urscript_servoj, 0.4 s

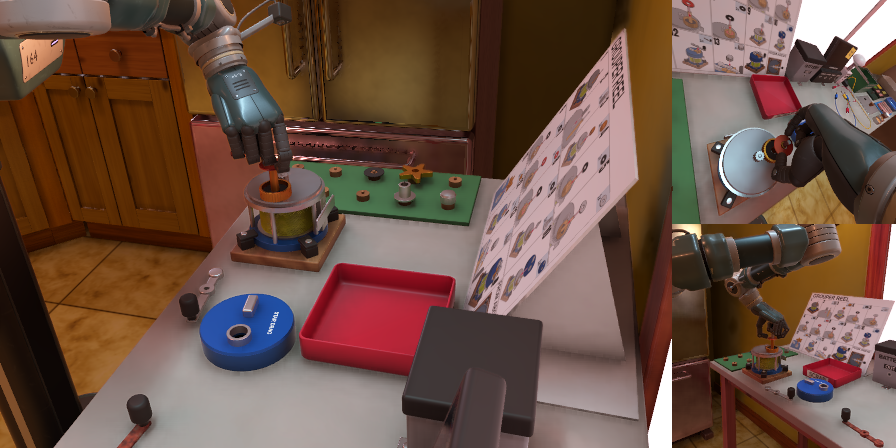R joints 107 37 -115 126 -113 99 -32, 463 -129 140, 8 5 -100, 54 -84 0, 17, tips 16 24 107, 18 68 108, 6 45 64, -10 42 57, -22 42 52. Torso joints 715. Base. Camera 640 -951 554, -10 85 -52, 99 8 -6
servoj([1.8706, 0.6415, -2.0111, 2.2002, -1.9653, 1.7195, -0.5645])
rq_move(209)
set_thumb([0.016, 0.024, 0.107])
set_index([0.018, 0.068, 0.108])
set_middle([0.006, 0.045, 0.064])
set_ring([-0.010, 0.042, 0.057])
set_little([-0.022, 0.042, 0.052])
set_torso([0.715])
set_base([0.000, 0.000, 0.0000])

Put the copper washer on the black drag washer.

servoj([1.8558, 0.6378, -2.0204, 2.1956, -1.9827, 1.7127, -0.5580])
rq_move(249)
set_thumb([0.015, 0.027, 0.105])
set_index([0.018, 0.062, 0.106])
set_middle([0.006, 0.044, 0.064])
set_little([-0.021, 0.041, 0.051])
